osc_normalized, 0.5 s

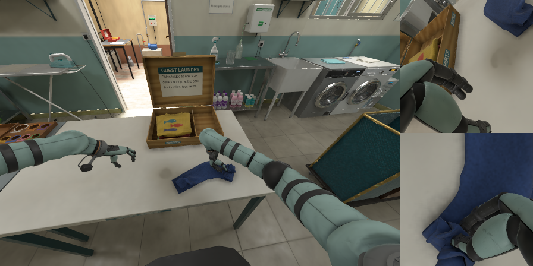R 464 -197 835, -44 -74 -50, 25 44 -86, 0, tips 16 35 103, 18 48 105, 6 47 104. L 515 250 913, -1 0 -100, -50 87 0, 43, tips 13 -12 105, 18 -67 106, 4 -67 105. Base. Head -9 37. Camera 128 -12 1410, 73 -12 -68, -15 -99 1

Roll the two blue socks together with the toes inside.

[0.005, 0.009, 0.001, 0.000, 0.000, 0.000, 0.47, -0.041, -0.300, 0.153, 0.012, 0.217, 0.096, -0.004, 0.142, 0.048, 0.001, 0.002, -0.001, 0.000, 0.000, 0.000, -0.07, 0.000, 0.000, 0.000, 0.000, 0.000, 0.000, 0.000, 0.000, 0.000, 0.000, 0.000, 0.000, 0.000, 0.000]
